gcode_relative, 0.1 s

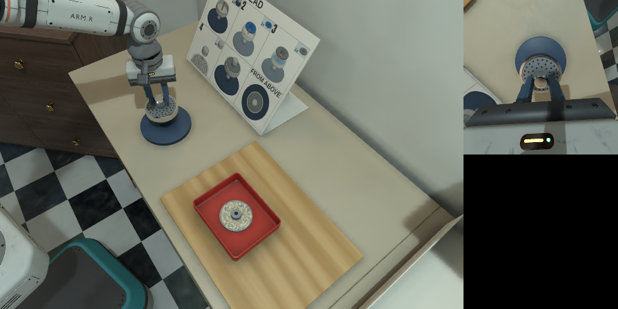R 617 -69 113, 0 0 -100, -73 68 0, 29. Camera 279 -572 709, 44 33 -83, 61 -79 1

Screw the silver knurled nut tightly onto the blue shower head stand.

G91 G1 X0.0 Y0.0 Z0.0 A0.0 B0.0 C-11.2 S0.4
